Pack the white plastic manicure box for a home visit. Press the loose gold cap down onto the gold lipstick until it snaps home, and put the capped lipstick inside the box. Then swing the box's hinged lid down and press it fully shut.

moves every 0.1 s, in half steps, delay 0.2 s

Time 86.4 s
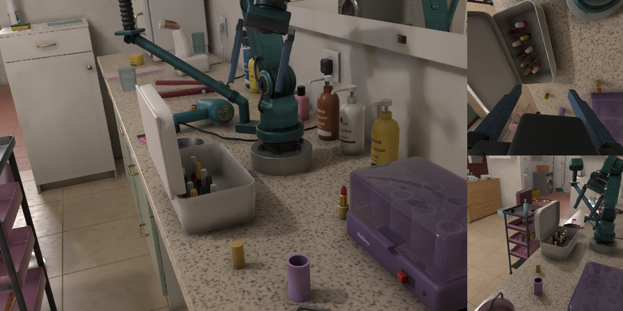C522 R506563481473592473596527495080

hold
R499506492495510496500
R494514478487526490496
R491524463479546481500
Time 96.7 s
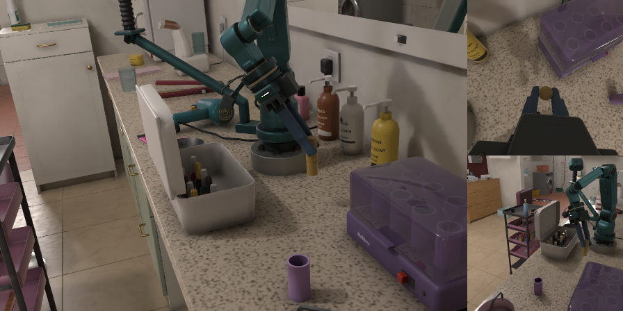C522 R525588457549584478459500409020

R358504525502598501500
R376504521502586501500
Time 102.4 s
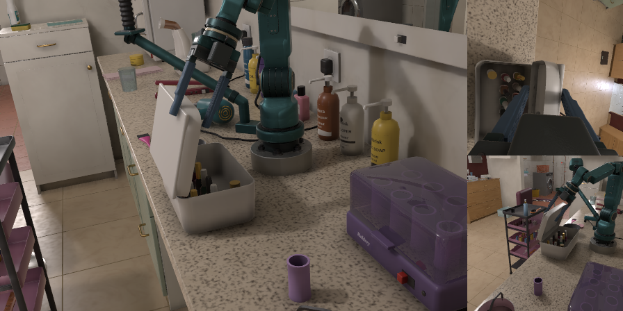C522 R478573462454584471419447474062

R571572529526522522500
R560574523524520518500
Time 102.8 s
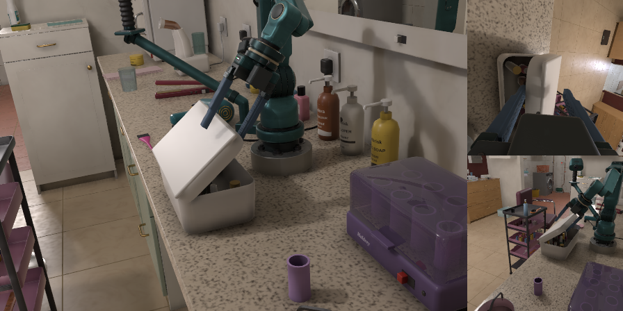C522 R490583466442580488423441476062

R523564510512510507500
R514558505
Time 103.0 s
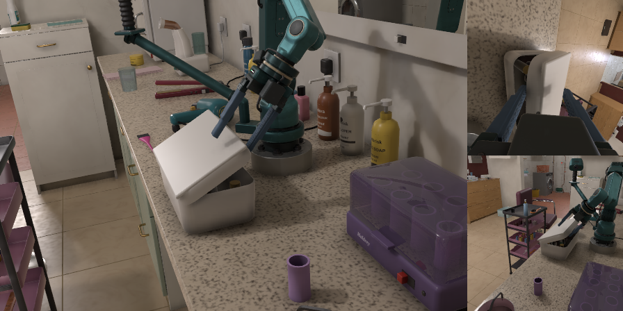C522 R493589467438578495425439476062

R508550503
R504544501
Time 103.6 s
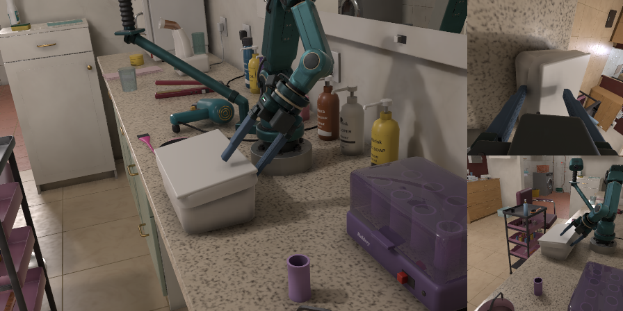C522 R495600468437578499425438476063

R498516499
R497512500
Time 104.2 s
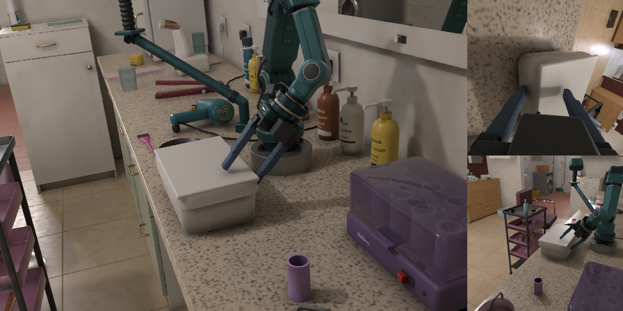C522 R495603468437578499425439476063

R498508499
hold
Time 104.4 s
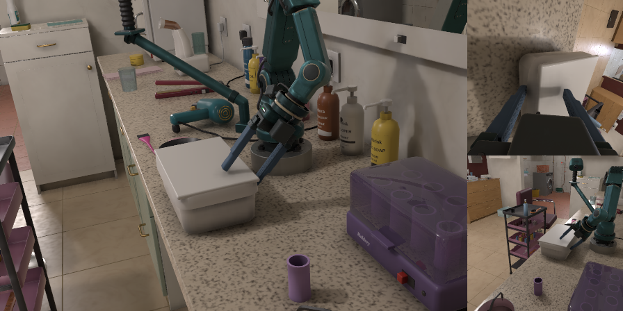C522 R495604468437578499425439476063

R500508500
R500508500
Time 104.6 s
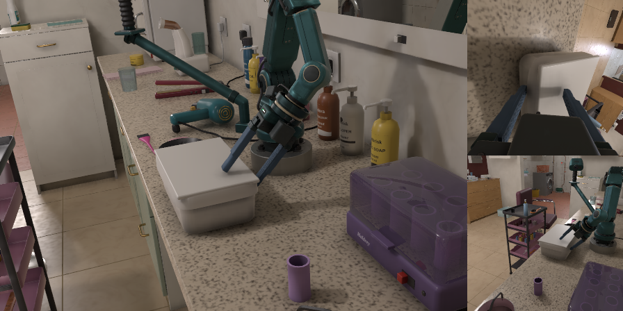C522 R494604468437578499425439476062

R500510500
R500512500
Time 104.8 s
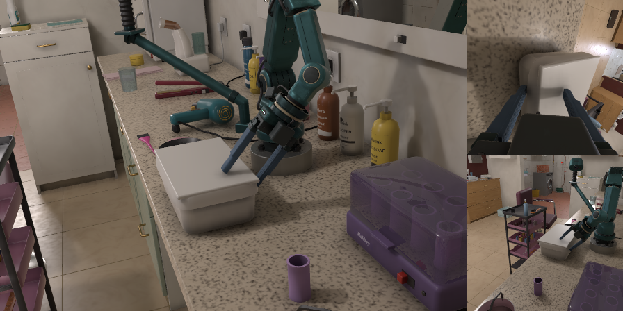C522 R494605468437578499425439476062

hold
hold
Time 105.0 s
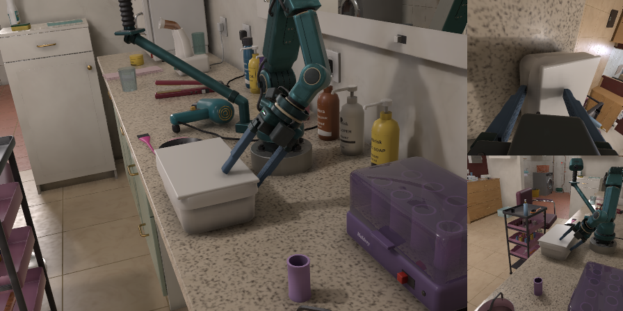C522 R495605468436577498425438477063

hold
hold
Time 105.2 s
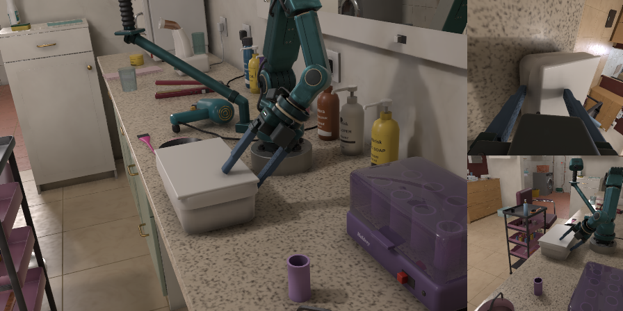C522 R495605468436577498426437477063

R502506501501500496505
R506500502501500496511
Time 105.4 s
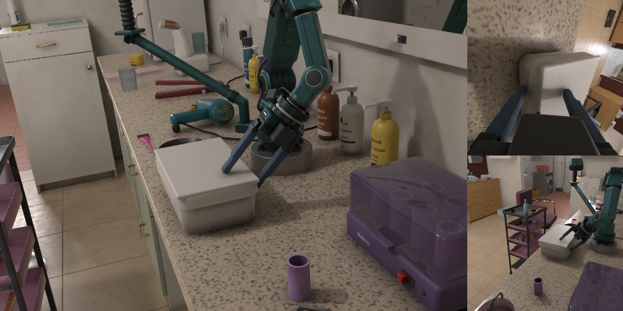C522 R494605468436576498426437477063

R514490505
R520478507500500497504
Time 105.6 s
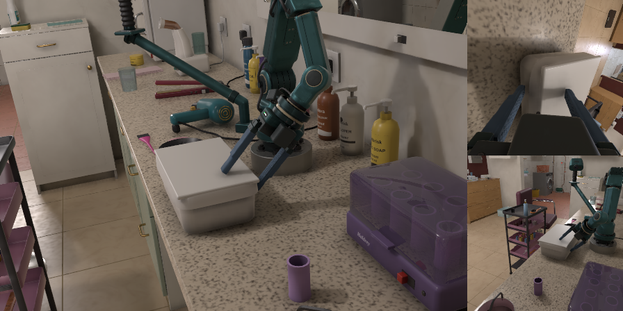C522 R495606468436577498425438476074

R521458506
R515440504
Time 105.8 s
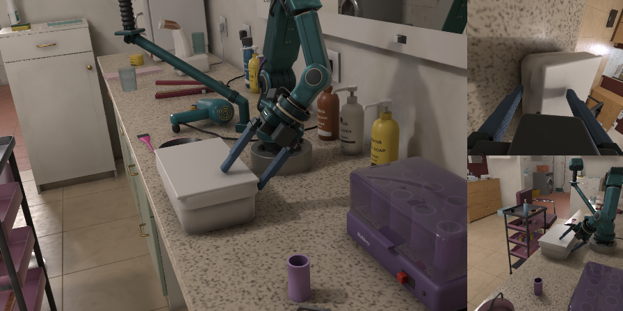C522 R497604469437578498425438477078

R508420503
R503410502
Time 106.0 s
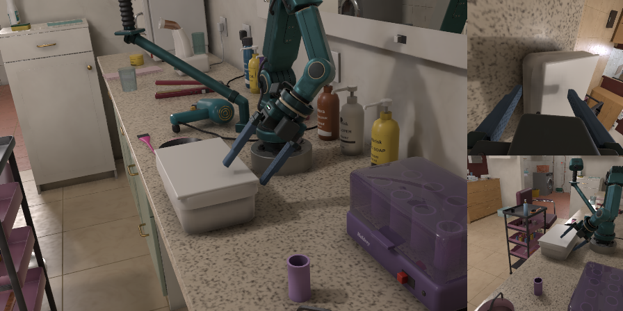C522 R497600469437578498425438477078

R499418502502500501500
R499434502
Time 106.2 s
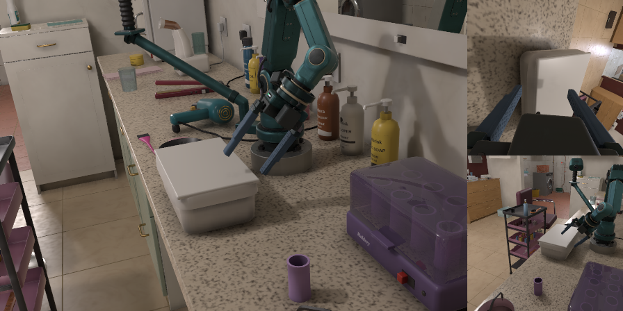C522 R498594469437578498424439477078

R499458502
hold
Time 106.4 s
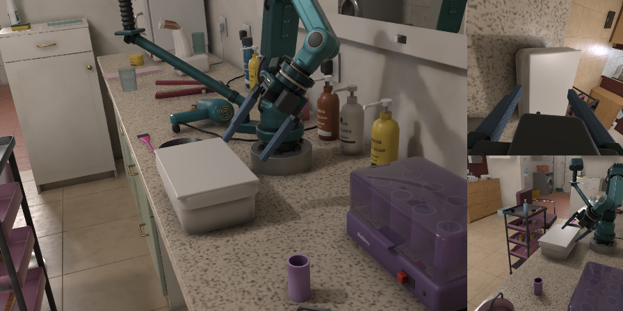C522 R498588469437578498425439476078

hold
hold
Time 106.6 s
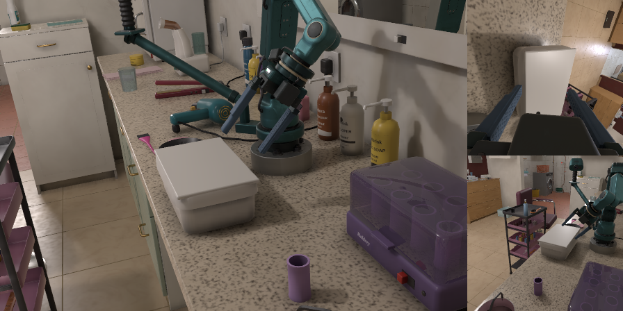C522 R498585469437578498425439476078

hold
hold
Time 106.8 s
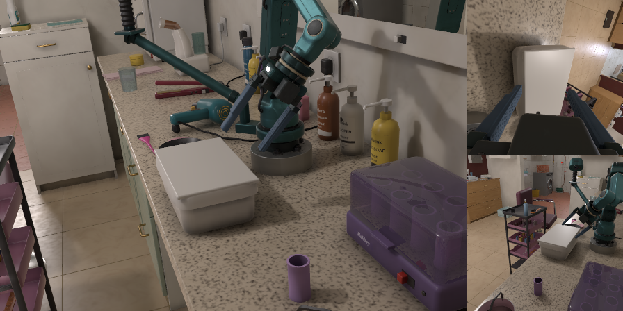C522 R498585469437578498425439476078

hold
hold
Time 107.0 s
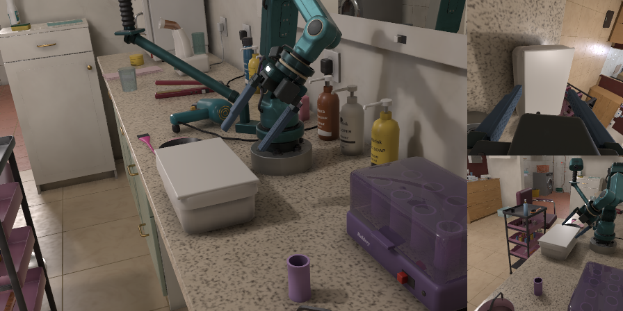C522 R498585469437578498425438476078

hold
hold
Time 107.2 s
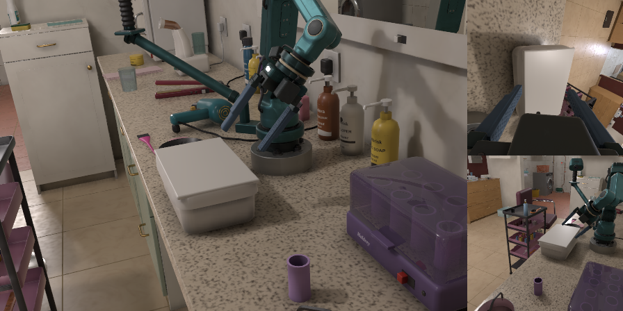C522 R498585469437578498425438476078

hold
hold
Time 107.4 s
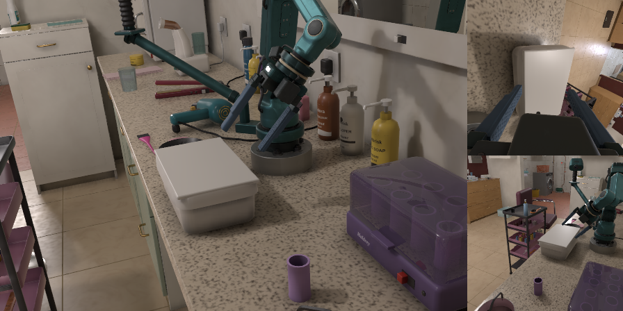C522 R498585469437578498425438476078

done
